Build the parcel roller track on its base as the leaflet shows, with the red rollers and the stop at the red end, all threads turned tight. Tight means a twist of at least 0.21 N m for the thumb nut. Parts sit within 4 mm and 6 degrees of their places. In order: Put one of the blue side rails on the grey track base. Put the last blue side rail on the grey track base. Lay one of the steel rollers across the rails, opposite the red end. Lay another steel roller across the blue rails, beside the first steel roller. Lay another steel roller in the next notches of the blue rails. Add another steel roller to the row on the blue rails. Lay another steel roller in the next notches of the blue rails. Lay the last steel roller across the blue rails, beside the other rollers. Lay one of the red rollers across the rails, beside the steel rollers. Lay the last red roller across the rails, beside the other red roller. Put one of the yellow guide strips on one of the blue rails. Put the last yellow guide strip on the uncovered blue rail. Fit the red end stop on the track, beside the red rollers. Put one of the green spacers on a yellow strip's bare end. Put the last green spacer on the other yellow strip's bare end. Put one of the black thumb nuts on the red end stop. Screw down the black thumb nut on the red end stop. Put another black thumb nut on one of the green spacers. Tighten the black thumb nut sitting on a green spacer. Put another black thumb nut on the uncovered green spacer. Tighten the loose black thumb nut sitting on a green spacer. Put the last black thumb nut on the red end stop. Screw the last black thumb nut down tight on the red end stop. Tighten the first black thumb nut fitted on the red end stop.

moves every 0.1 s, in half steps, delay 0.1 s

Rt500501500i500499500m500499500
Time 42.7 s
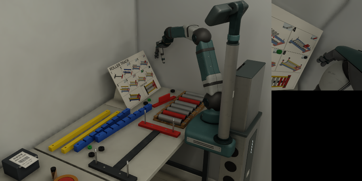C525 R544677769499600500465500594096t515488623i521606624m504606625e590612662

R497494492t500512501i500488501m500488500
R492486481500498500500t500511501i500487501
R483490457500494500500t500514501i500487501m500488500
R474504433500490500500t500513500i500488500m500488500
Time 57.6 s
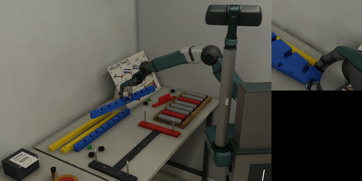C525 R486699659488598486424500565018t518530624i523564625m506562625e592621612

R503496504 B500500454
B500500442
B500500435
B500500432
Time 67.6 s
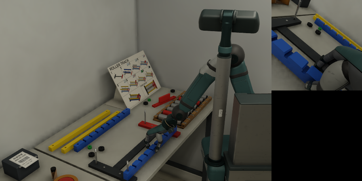C525 R520729580491598484411499545018t518530624i523564625m506562625e602606567

Rt500497500i500503500m500503500
Rt500496500i499505500m500505500
Rt498489500i500512500m500512500
Rt498491500i501509500
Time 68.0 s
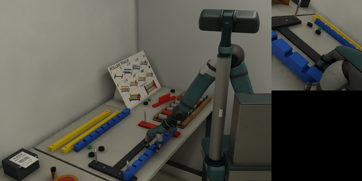C525 R520729580492598484411500545024t518527625i523567625m506565625e602607567

Rt498494500i501505500m500507500
Rt498499500i501500500
hold
R500496500
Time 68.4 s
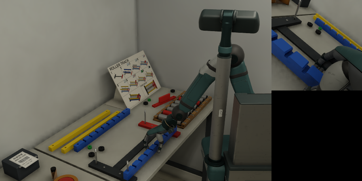C525 R520729580492598484411500545041t516519625i524575625m506575625e602607567

R500476500
R498454504
R483440516500502500500
R465434532500504500500
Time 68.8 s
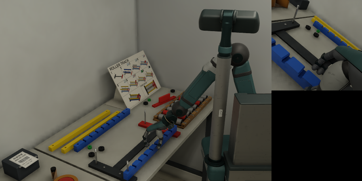C525 R520722580491598484411499545041t515519625i524575625m506575625e607605566

R446446550503506499500
R433464563503506499500
R425482571503508499500
R424492572503506499500
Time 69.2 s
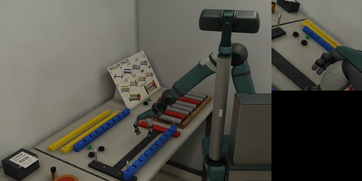C525 R507712592492599486413500549041t515519625i524575625m506575625e606606567

R426498573503506499500
R426500573503506499500
R424502572503504499500
R426502573504504502500
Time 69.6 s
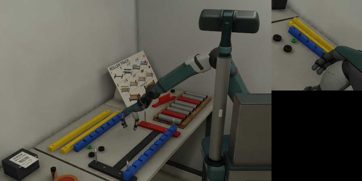C525 R490711608493599488415501553041t515519625i524575625m506575625e592612574

R425502575504504502500
R426502573503504499500
R425504571503502499500
R427506570
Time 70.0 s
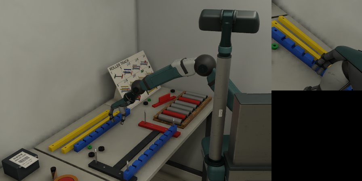C525 R473712624494599489416501555041t515519625i524575625m506575625e578622583

R431510567502502501500
R436514560502502501500
R451520548
R468524531502500501500
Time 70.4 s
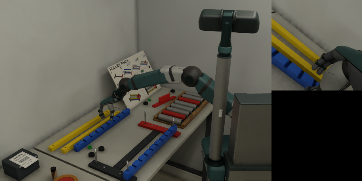C525 R459714637495599491417501556041t515519625i524575625m506575625e566638591

R484514515
hold
hold
hold
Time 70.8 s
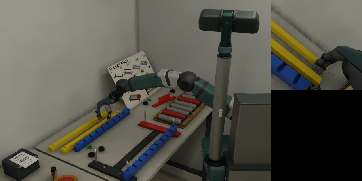C525 R456717640495599491417501556041t515519625i524575625m506575625e562646594

R502522501t500506500i500495500m500495500
R502540501501500503500
R500540500i500495500
R500530500i500498500m500499500
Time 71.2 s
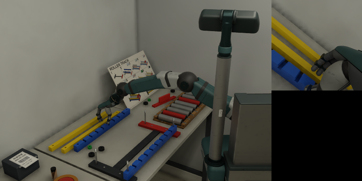C525 R456723641494599492417499556032t515524625i524570625m506571625e562646594

R500522500t500508498i500496499m500497499
R502518501t500503499i500498500m500499500
R503514499t500499500i500499500m501499500
R503514499
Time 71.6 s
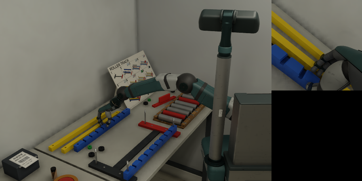C525 R456727641494599492417499556024t515529624i524567625m506569625e561648594

R504512495i500501500
R507510494t500499500
R510508494
R512510494m499499500
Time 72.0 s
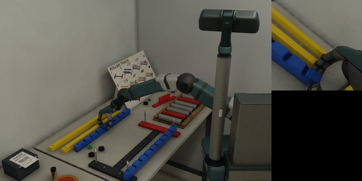C525 R457730640493599492417499556029t515525624i524569626m507570625e561648594

R509512495
R506512496i500498500m499498500
hold
R501502498i500498500m500498500
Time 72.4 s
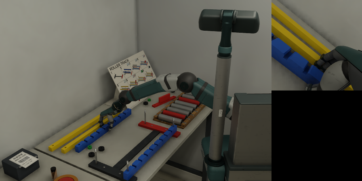C525 R458732639493599492417499556029t515525624i524569626m506569625e561647594

hold
hold
hold
Rt500504500i500494500m500494500
Rm500495500
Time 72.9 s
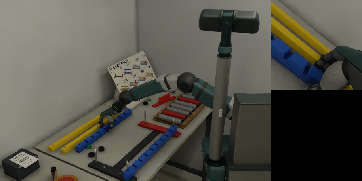C525 R458732639494599492417499556027t515525624i524568626m506568625e561647594

Rt500504500i500499500m501500500
Rt499500500i500498499m500499499
Rt501512497i499492498m500493498
Rt502523492i498486496m499487495
Rt503530488i497483494m499485493
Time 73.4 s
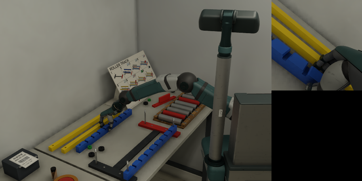C525 R459732639494599492417499556021t515528624i524564625m506565625e561647594

Rm499486494
hold
hold
Rt505529489m500486494
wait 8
R502484501
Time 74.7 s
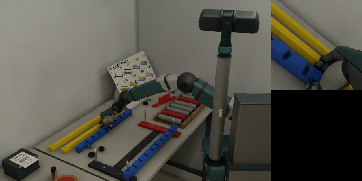C525 R458733639494599492417499556018t516530624i524563625m507563625e561647594

R502468501
R499444502
R500426500
R500416500
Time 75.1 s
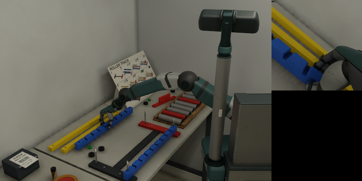C525 R459727639494599492417499556018t516530624i524563625m507562625e563645593

R503416499
R500418500
R500420500
R501434498
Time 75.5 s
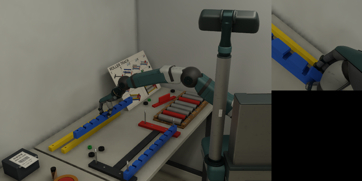C525 R458709639493599492417499556018t516530624i524563625m507562625e566639592

R501448498
R500470500
hold
hold
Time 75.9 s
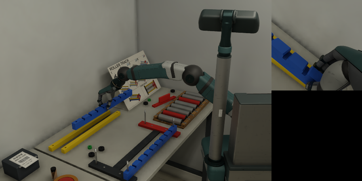C525 R458699639494599492417499556018t516530624i524563625m507562625e567637591

hold
hold
B496500505
B483500518
R502494496 B470499533
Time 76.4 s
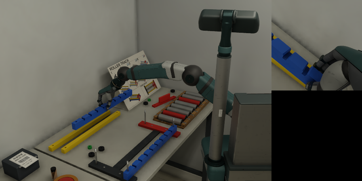C525 R458699638494599492417499556018t516530624i524563625m507562625e567637590

R501492489 B465499539
B472499531
B486500514
R503498508
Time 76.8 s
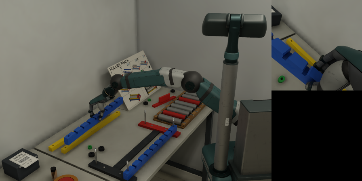C525 R450699606495599491412499547018t516530624i524563625m507562625e563637571

hold
hold
hold
hold
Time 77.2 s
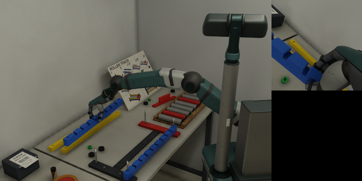C525 R450699606495599491412499547018t516530624i524563625m507562625e563637570

hold
R512484499
R525476499
R549482499500502500500
